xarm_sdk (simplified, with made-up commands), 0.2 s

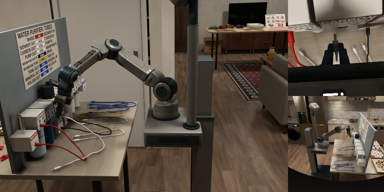R 600 238 200, 36 0 -93, -1 -100 0, 12. Base. Camera 22 1564 768, 10 -94 -33, -100 -9 -4
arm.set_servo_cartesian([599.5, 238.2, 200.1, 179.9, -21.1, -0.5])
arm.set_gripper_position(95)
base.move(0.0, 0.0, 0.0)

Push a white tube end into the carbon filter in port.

arm.set_servo_cartesian([608.2, 237.3, 197.9, 179.9, -21.1, -0.5])
arm.set_gripper_position(0)
base.move(-0.1, 0.0, 0.0)
